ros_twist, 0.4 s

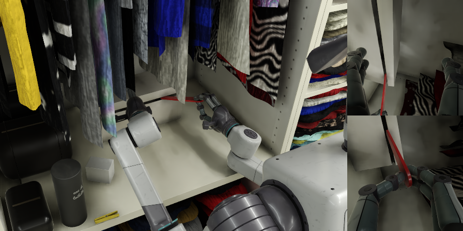R 743 -37 142, 98 16 10, -9 -11 99, 0, tips 0 -8 143, 12 9 145, -12 10 145. L 780 202 194, 96 -21 -21, 23 6 97, 126, tips 0 75 145, 12 -74 147, -12 -74 146. Camera -199 585 910, 70 -39 -60, -46 -89 4

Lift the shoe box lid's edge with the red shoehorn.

right_twist: {linear: {x: 0.005, y: 0.017, z: 0.002}, angular: {x: 0.00, y: 0.00, z: 0.00}}
right_gripper: {position: 0.000}
right_thumb: {thumb_x: 0.000, thumb_y: 0.000, thumb_z: 0.000}
right_index: {index_x: 0.000, index_y: 0.000, index_z: 0.000}
right_middle: {middle_x: 0.000, middle_y: 0.000, middle_z: 0.000}
left_twist: {linear: {x: 0.000, y: 0.000, z: 0.000}, angular: {x: 0.00, y: 0.00, z: 0.00}}
left_gripper: {position: 0.124}
left_thumb: {thumb_x: 0.000, thumb_y: -0.014, thumb_z: 0.000}
left_index: {index_x: 0.000, index_y: 0.014, index_z: -0.002}
left_middle: {middle_x: 0.000, middle_y: 0.016, middle_z: 0.000}
